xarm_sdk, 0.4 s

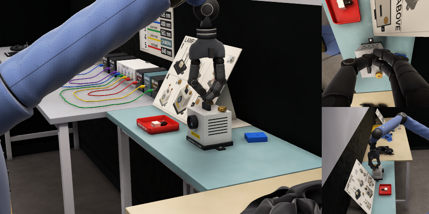R 790 93 140, 1 0 -100, 100 -8 1, 0, tips 0 -7 176, 15 3 176, -15 1 177. Base. Camera 170 -1402 525, 29 92 -25, 95 -31 -3
arm.set_servo_cartesian([789.8, 93.3, 140.3, 179.6, 0.2, 85.4])
arm.set_gripper_position(0)
arm.move_thumb(0.0, -6.7, 176.1)
arm.move_index(15.2, 2.6, 176.2)
arm.move_middle(-15.2, 1.4, 176.6)
base.move(0.0, 0.0, 0.0)

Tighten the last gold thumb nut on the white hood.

arm.set_servo_cartesian([790.0, 93.9, 148.1, 179.4, -0.1, 107.2])
arm.set_gripper_position(131)
arm.move_thumb(0.0, -24.3, 176.7)
arm.move_index(15.2, 22.5, 177.7)
arm.move_middle(-15.2, 23.5, 177.9)
